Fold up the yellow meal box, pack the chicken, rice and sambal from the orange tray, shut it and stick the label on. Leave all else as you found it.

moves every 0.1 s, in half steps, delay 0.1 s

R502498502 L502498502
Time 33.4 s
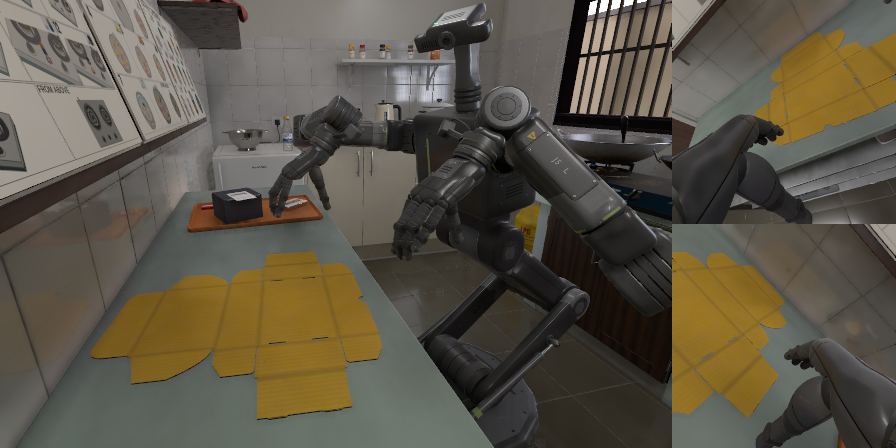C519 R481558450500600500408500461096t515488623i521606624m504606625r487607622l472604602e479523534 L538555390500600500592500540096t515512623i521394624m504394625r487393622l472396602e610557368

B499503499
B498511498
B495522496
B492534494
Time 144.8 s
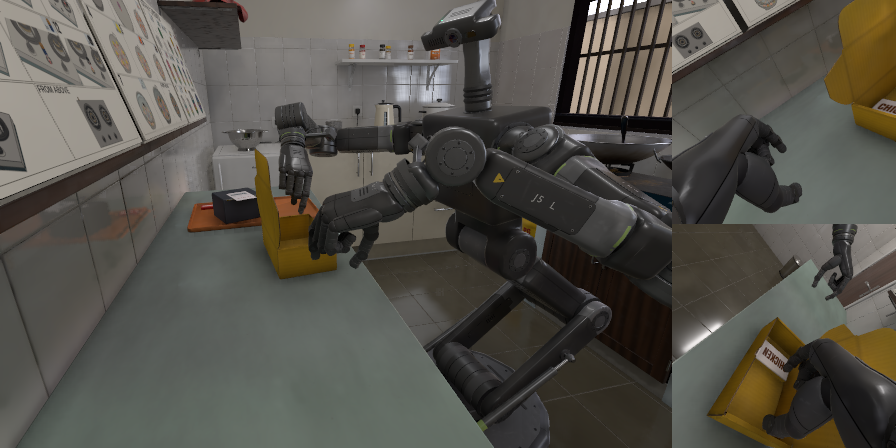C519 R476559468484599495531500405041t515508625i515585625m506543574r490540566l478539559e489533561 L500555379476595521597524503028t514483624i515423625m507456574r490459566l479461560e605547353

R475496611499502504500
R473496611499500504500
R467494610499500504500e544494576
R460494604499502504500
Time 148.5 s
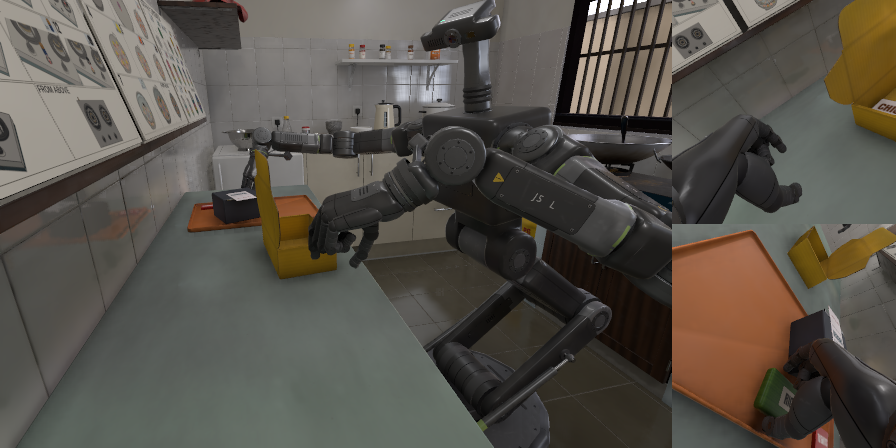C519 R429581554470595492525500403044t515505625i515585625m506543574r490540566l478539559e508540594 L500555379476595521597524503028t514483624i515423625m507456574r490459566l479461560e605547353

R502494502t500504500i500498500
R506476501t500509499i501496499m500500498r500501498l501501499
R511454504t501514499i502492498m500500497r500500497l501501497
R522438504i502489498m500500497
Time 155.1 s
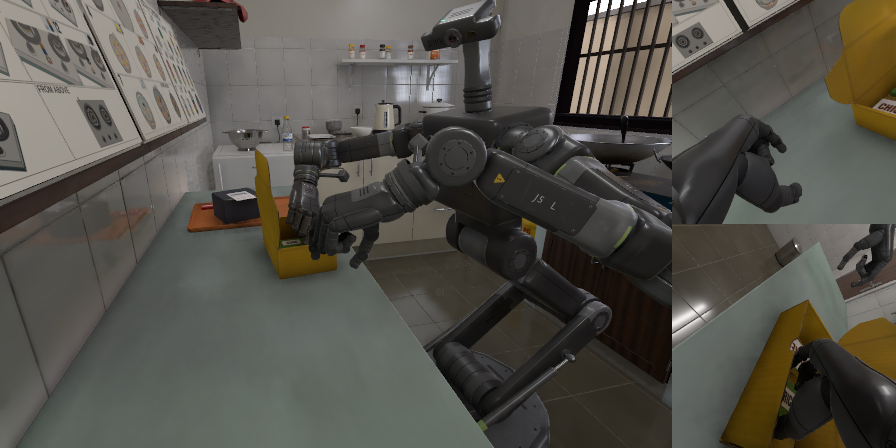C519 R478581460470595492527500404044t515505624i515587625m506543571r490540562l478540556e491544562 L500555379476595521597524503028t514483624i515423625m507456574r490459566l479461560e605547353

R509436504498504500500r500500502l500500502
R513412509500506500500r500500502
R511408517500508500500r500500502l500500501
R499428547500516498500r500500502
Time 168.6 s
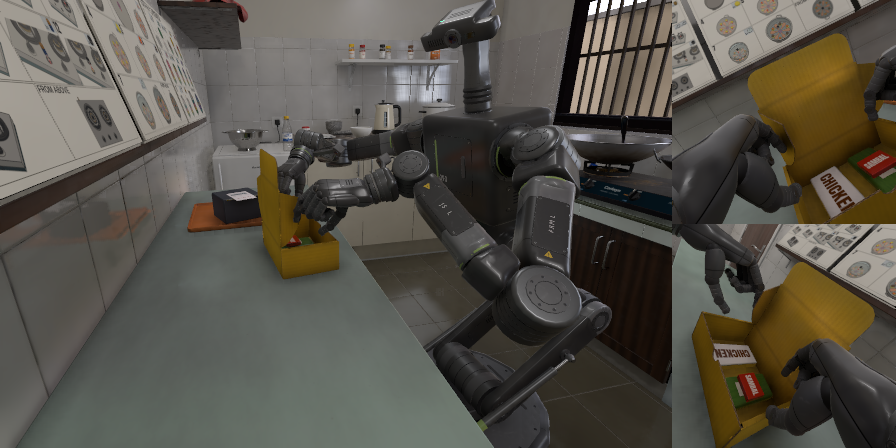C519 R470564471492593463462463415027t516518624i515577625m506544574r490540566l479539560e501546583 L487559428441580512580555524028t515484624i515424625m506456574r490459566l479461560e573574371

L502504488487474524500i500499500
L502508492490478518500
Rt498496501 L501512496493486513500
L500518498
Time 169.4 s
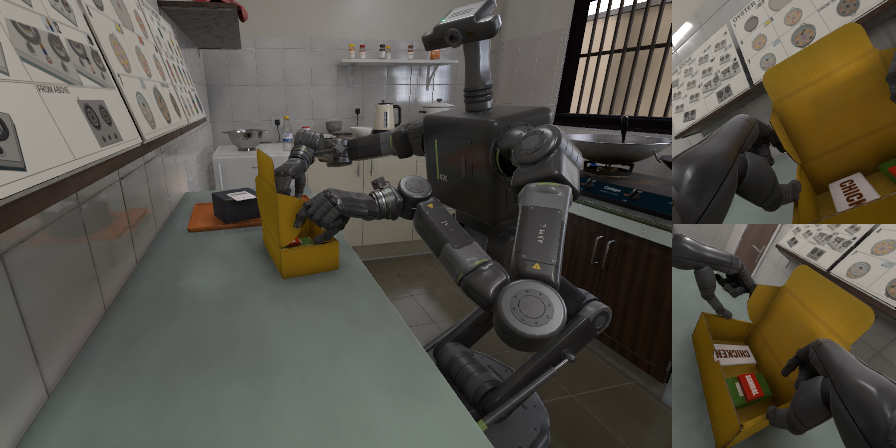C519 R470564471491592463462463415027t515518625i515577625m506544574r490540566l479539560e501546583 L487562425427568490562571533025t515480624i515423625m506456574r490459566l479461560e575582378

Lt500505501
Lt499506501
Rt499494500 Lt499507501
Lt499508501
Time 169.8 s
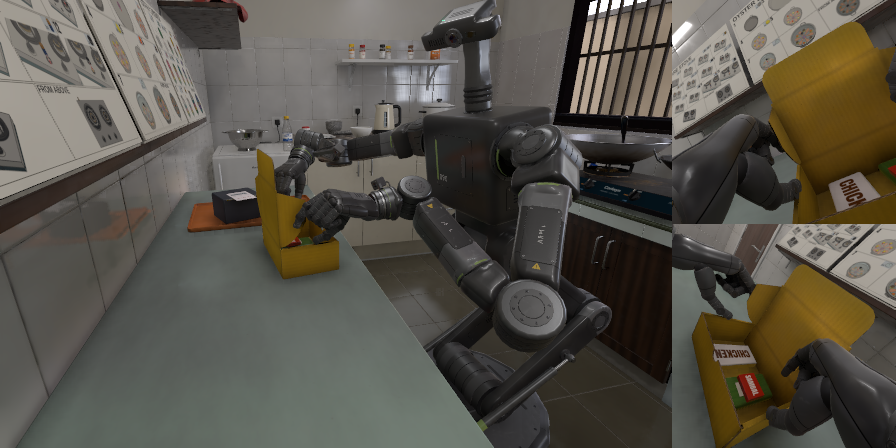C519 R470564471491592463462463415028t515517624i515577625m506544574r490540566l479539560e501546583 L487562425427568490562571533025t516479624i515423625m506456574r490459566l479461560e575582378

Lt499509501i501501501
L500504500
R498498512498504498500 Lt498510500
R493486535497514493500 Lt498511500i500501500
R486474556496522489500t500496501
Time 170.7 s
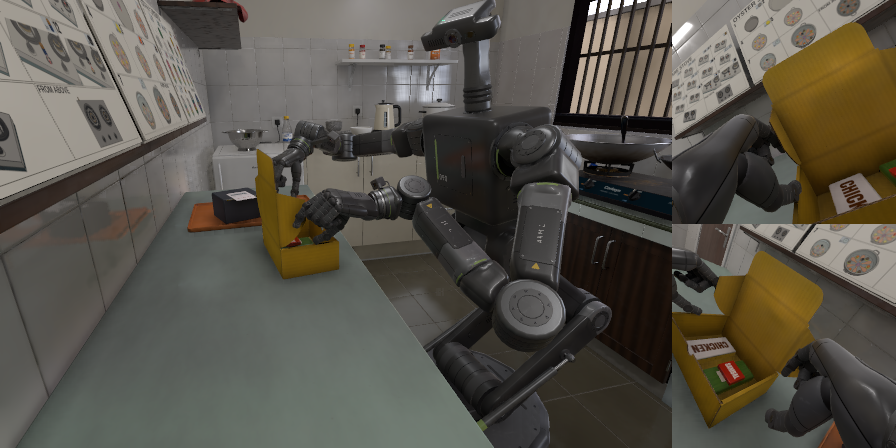C519 R464559485494593463441467427030t515515624i515577625m506544574r490540566l479539560e507542592 L486562425427568490562572533026t515481624i515424626m506456574r490459566l479461560e575582378

R443488527504532478500
R445492499502530480500t500501500 Lt498514501
R451492471500528482500
R474494456498522487500
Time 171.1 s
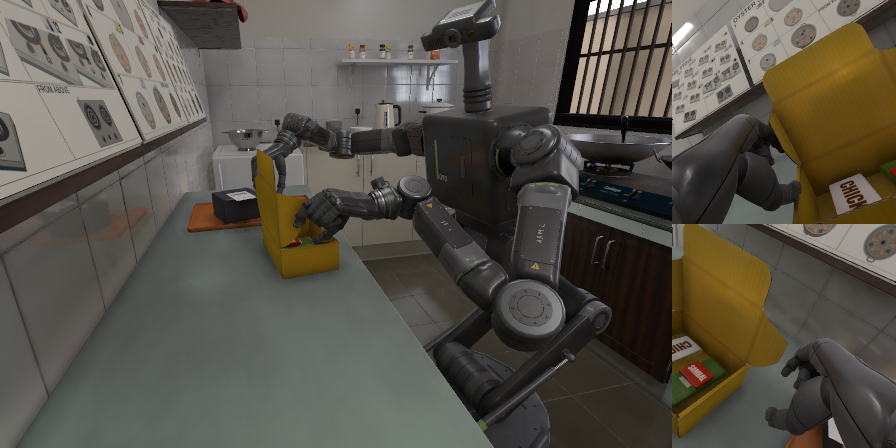C519 R453557490501593464422479442029t515516625i515577625m506544574r490540566l479539560e505539590 L486561425427568489562572533026t515481624i514424625m506456574r490459566l479461560e575582378

R504494452 Lt499515500i501499500
R527496467
R541498490501500504500 Lt498516500
R545502507498502510500
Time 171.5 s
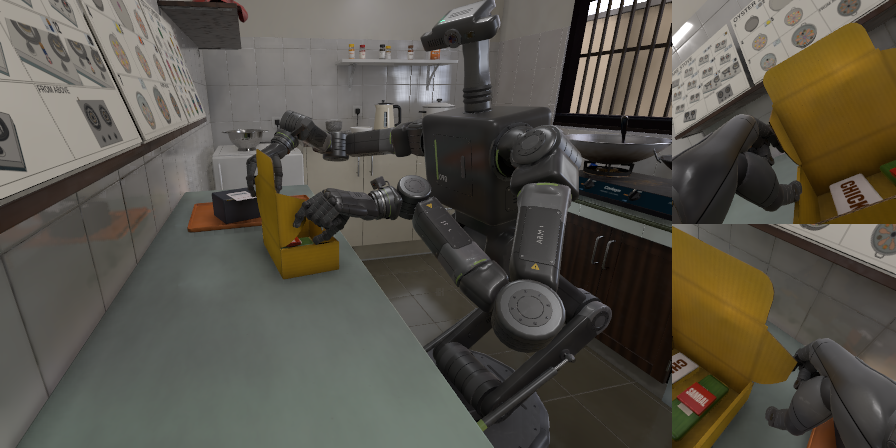C519 R454556482502593464417481448028t515517625i515577625m506544574r490540566l479539560e499540582 L486561425427568490562572533026t516481624i515423625m506456574r490459566l479461560e575582378

R549504508493506515500
R553504499490506518500i500499500 Lt498516500
R551504488490506520500e517512518
R548506477490506520500i500498500 Lt498517500
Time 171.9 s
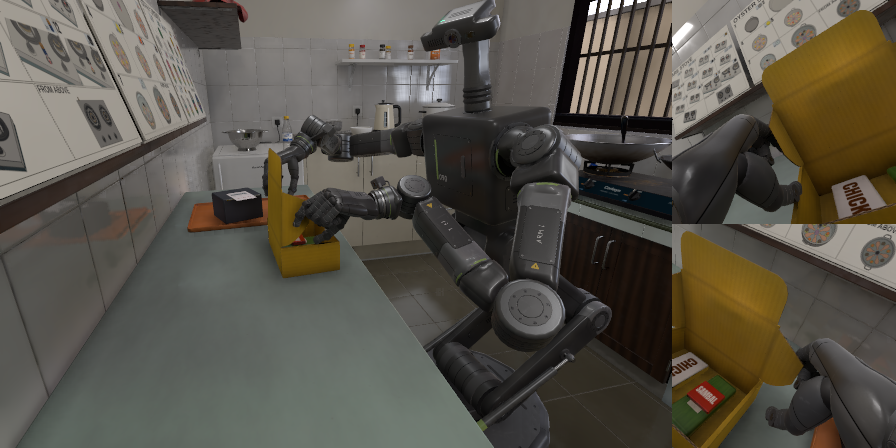C519 R463557483490591460417470453029t515517625i515578625m507544574r490540566l479539560e504542588 L486561425427567490562572533027t515482624i515423625m506456574r490459566l479461560e575582378

R543506468490506520500 Lt498517500
R536506463490504520500
R529506457490504520500 Lt499503500i500503500
R516502473493504515500 L504504493t500495500i500507500m501500498r500500498l500500498
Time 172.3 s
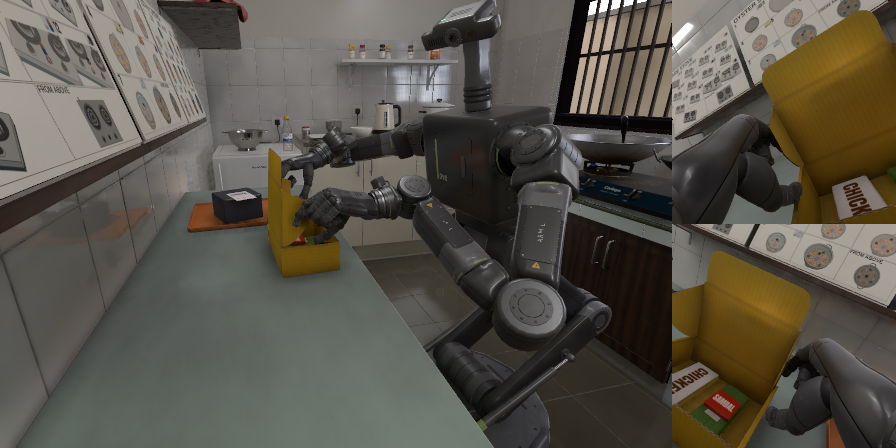C519 R470558477475585454421454459028t515517625i514577625m507544574r490540566l479539560e504547587 L486561425427567490561572533028t515483624i515423625m506456574r490459566l479461560e575582378

R498496502i501499500 L508496481t500492499i500509499m501500497r500500497l501500497
R482490527 L512484472t500494499i500506499
R478488538i501500500 L514476472t499504500i499494500m500500502r500500502l500500502
R484476529500500510500 L504472468503506496500m499500502r500500502l500500502e516462460
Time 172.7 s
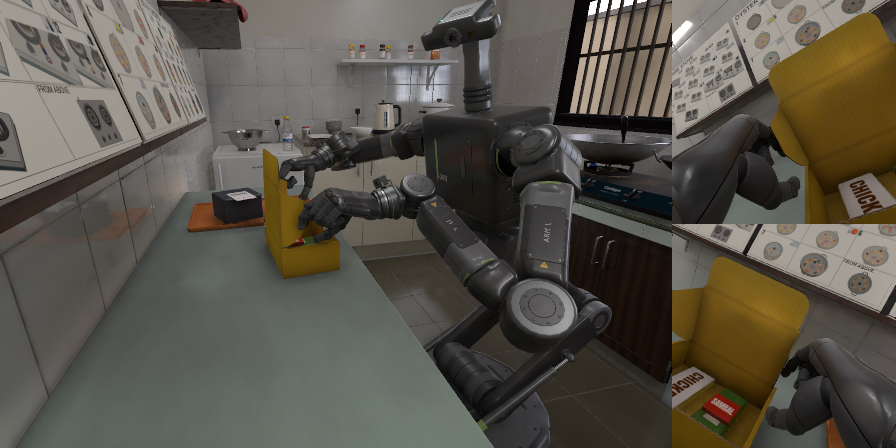C519 R469558478470583452423450461028t515517625i515576625m507544574r490540566l479539560e505550586 L488560421428568490562571533017t516476623i515431624m507456571r490459563l479461557e577580375

R494460509499502524500i500501500 L488470461506520489500i500493501r500500502e522440443
R502446490497504534500e489500485 L477466452510528484500m500500501r500500501l500500501e529424437
R506442481498506538500e482504476 L475466452510532482500
R505434476496504538500e478504467 L475462454510532484500
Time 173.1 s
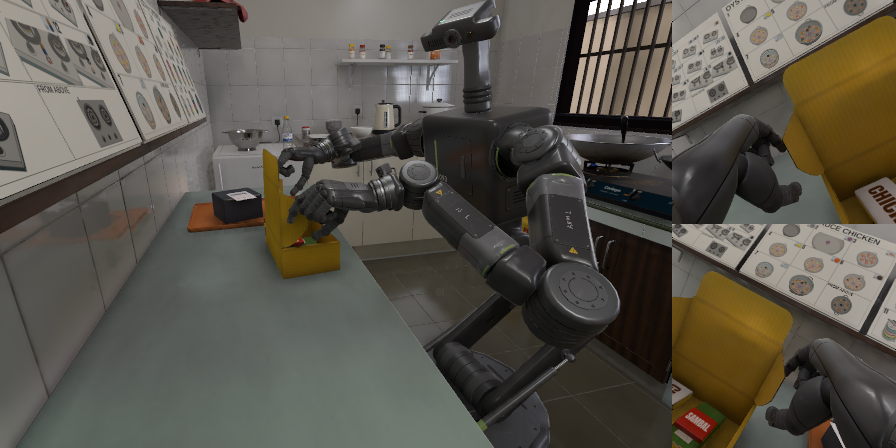C519 R467549479455576452432437463028t515517625i515576625m507544574r490540566l479539560e506548589 L485555414433574502572564526028t515482624i515423625m506457574r490459566l479461559e582569365

R500428469495502534500e474504460 L478464457511530486500
R494420460492500531500e467500450 L484472468510522490500
R490410451490498529500e463492443 L491482484505512495500
R489412447491496525500e463490439 L498496498
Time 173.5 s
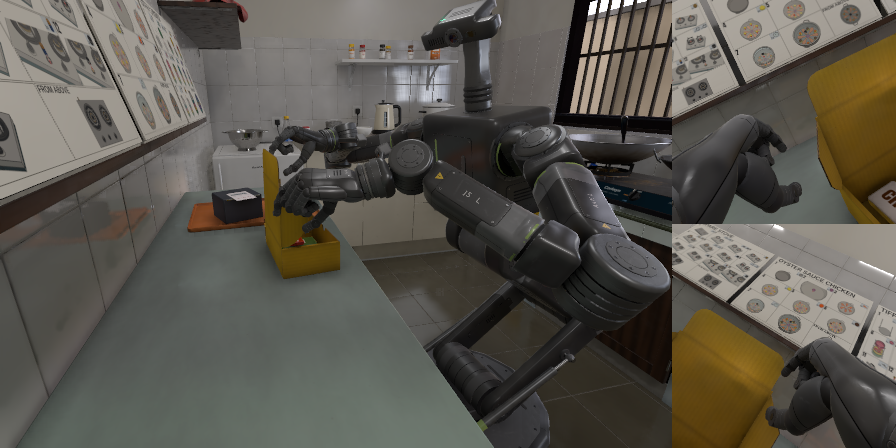C519 R465533472438561450449421467028t515517625i515577625m507544574r490540566l479539560e500548581 L481549407442580519582555516028t515483624i515423625m506457574r490459566l478461560e587556358

R487406444489494524500e466484438
R483420445489494524500e471490441
R472444447488496520500e478502447
R462472455489498516500
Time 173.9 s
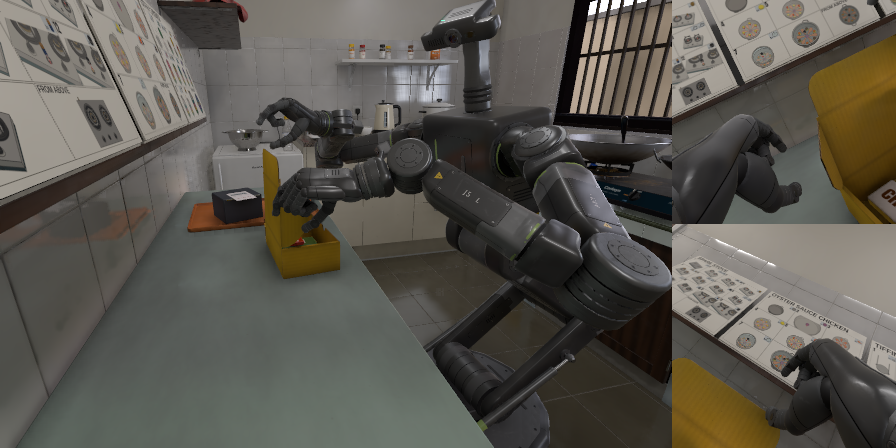C519 R461515460431546444464411471028t515517625i515577625m507544574r490540566l479539560e493545568 L481549407443580519582555515028t515483624i515423625m506457574r490459566l478461560e587555357

R458492465491500513500
R466504477494500509500
hold
hold
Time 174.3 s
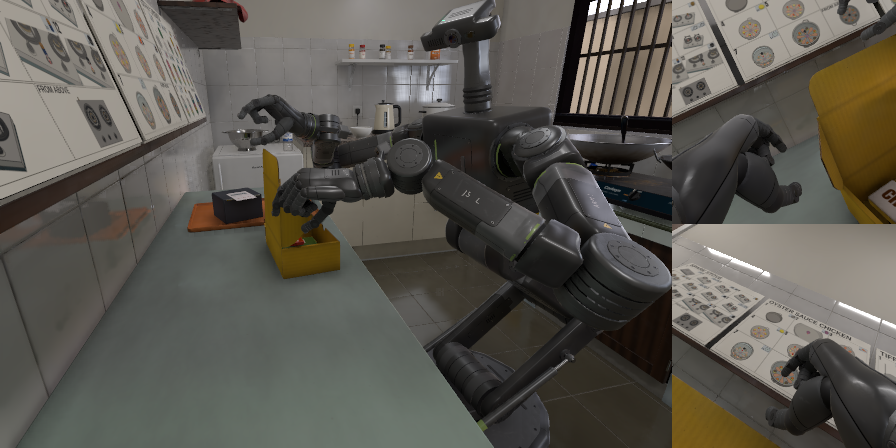C519 R453514452428538441471407476028t515517625i515577625m507544574r490540566l479539560e491549560 L481549407443580519582555515028t515483624i515423625m506457574r490459566l478461560e587555357

hold
hold
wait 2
L500500502
hold
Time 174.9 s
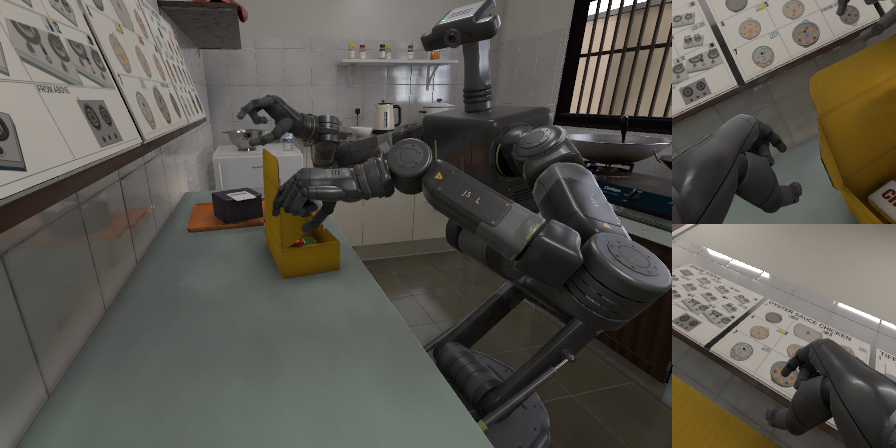C519 R453514452428537441471407476028t515517625i515577625m507544574r490540566l479539560e491549560 L481549407443580519582555515028t515483624i515423625m506457574r490459566l478461560e587555357

hold
hold
R513506509500504500500
R522514513500506500500
R526514513
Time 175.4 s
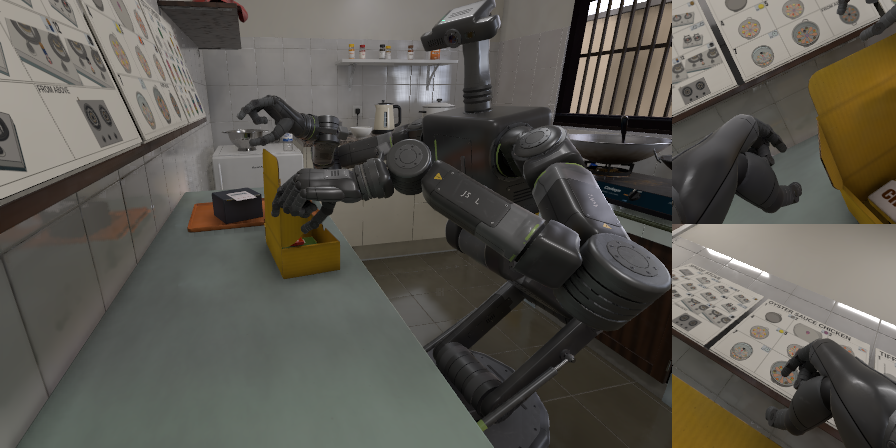C519 R454514453428538442471407476028t515517625i515577625m507544574r490540566l479539560e492550560 L481549407443580519582555515028t515483624i515423625m506457574r490459566l478461560e587555357

R524510511500502500500
R526508512
R529508510e503502507
R531510510t500497500e504504509
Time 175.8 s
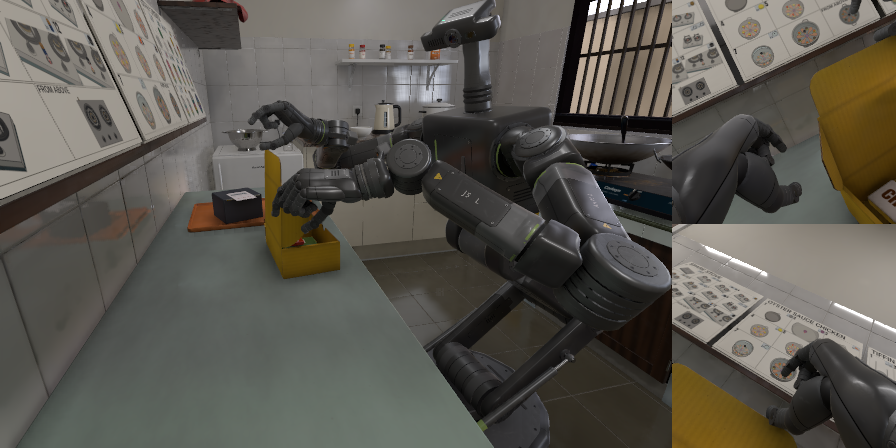C519 R459517455427537443471407477026t515519624i515577625m507544574r490540566l479539560e493552561 L481549407443580519582555515028t515483624i515423625m506457574r490459566l478461560e587555357

R530516512e506510509
R530524512t501494500e510518510
R529530510t501492500e511522508
R523538507503500496500t501487501e511520508
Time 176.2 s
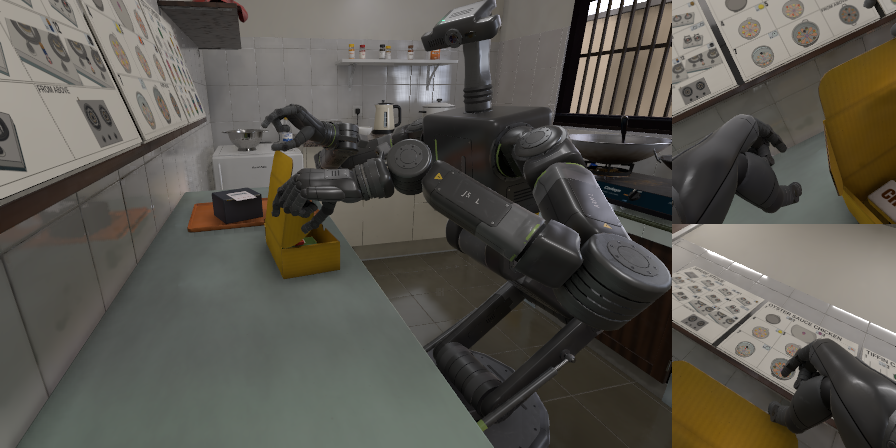C519 R466519458426537443471407477020t515525623i515577625m507544574r490540566l479539560e494554563 L481549407443580519582555515028t515483624i515423625m506457574r490459566l478461560e587555357

R518546504506500491500t501484502e509518506
R508548500509500487500t501481502e505510503
R502542498509500486500t501487501e502504502
R496542497511500486500t500492500e500500502
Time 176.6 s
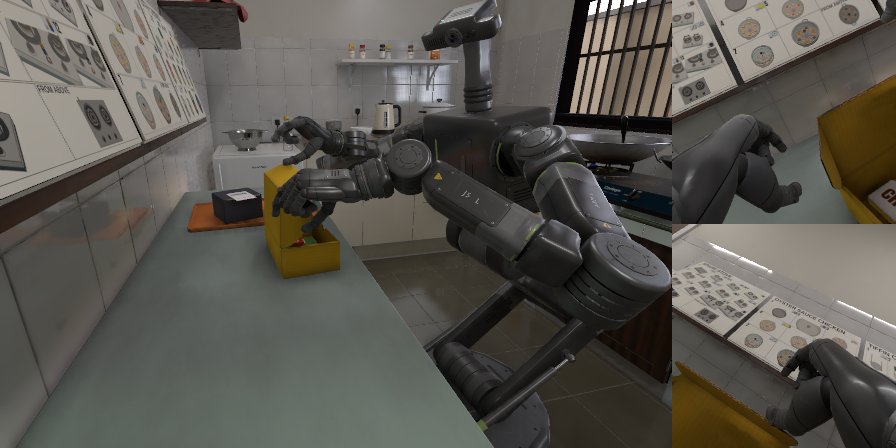C519 R470527459429543445466410474030t515515625i515577625m507544574r490540566l479539560e495556565 L480549407443580519582555515028t515483624i515423625m506457574r490459566l478461560e587555357

R493540496511500486500
R487536495511500486500t500496500
R484530497509500487500t499497500
R497512516506500493500t499498500
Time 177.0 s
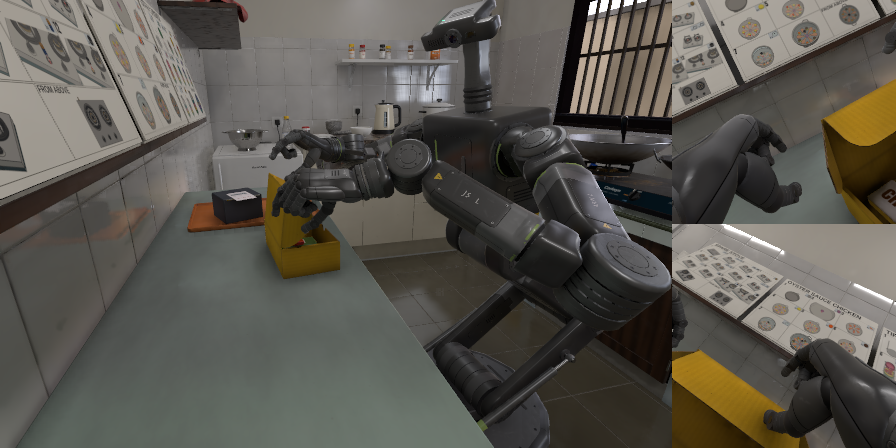C519 R468536458434554449457416467033t516513625i515577625m507544574r490540566l479539560e495556565 L481549407443580519582555515028t515483624i515423625m506457574r490459566l478461560e587555357

R512492539t499499500
R517476559t499500500
R509476567t499501500
R496482571500500498500t499502500e531464580
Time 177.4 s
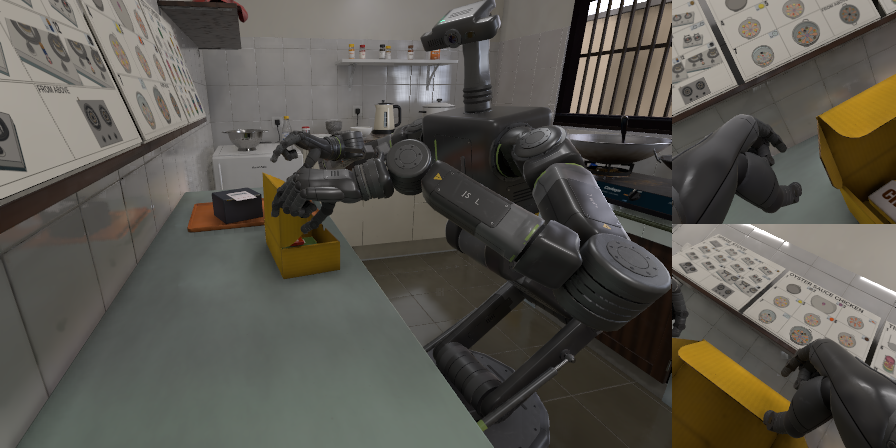C519 R469536464435558450454418465033t516512625i515577625m507544574r490540566l479539560e497554571 L481549407443580519582555515028t515483624i515423625m506457574r490459566l478461560e587555357

R486488569500498492500t500504500
R476496556502496480500t500504500
R471504541502492470500
R467508532503492464500
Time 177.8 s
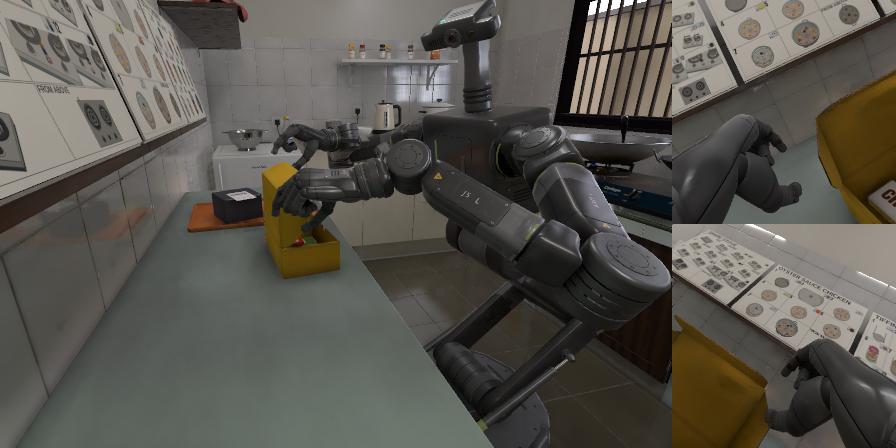C519 R467534478440562450450422464030t515515625i515577625m507544574r490540566l479539560e504547587 L481549407443580519582555515028t515483624i515423625m506457574r490459566l478461560e587555357

R467510530503492464500
R469512530503492464500
R470516528503494466500
R473532513501496478500
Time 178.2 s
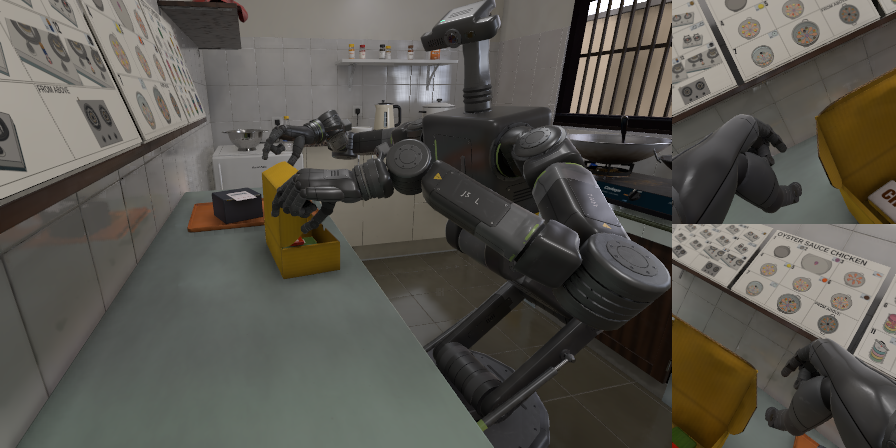C519 R460537484461576448434438459029t515516625i515577625m507544574r490540566l479539560e508540594 L480549407443580519582555515028t515483624i515423625m506457574r490459566l478461560e587555357

R477548493
R483552484
R486540487
R495522493500500500500
